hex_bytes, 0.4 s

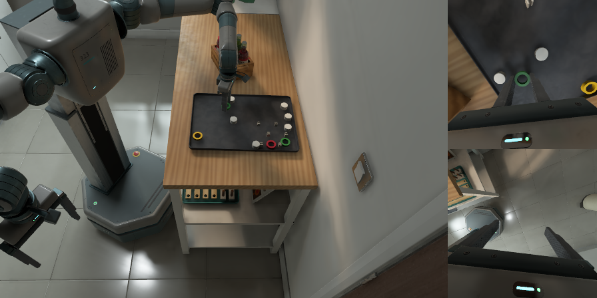R -403 790 287, 0 100 0, -45 0 -90, 128. L 49 1045 1028, 0 100 0, -31 0 -95, 40. Base. Camera 1941, 3 80 59, 100 -4 0

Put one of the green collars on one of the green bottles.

80080080080080080000079A5254D67FE7EC801C2F800800800
